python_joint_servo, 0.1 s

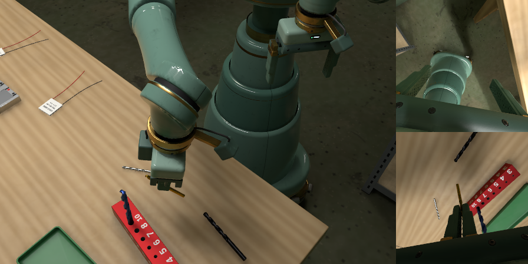R joints 44 18 -17 57 59 -121 145, 535 -351 936, -4 -13 -99, 98 -18 -2, 4. L joints 34 -5 -57 91 83 -145 121, 344 -53 966, 0 0 -100, 0 -100 0, 110. Torso joints 468. Camera 905 -357 1502, -63 11 -77, 17 99 0
right.servo_j([0.761, 0.315, -0.294, 1.002, 1.023, -2.117, 2.525])
right.gripper.move(0.004)
left.servo_j([0.585, -0.088, -0.994, 1.596, 1.441, -2.531, 2.115])
left.gripper.move(0.110)
torso.move(0.468)

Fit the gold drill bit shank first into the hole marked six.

right.servo_j([0.828, 0.303, -0.399, 0.916, 0.922, -2.039, 2.407])
right.gripper.move(0.000)
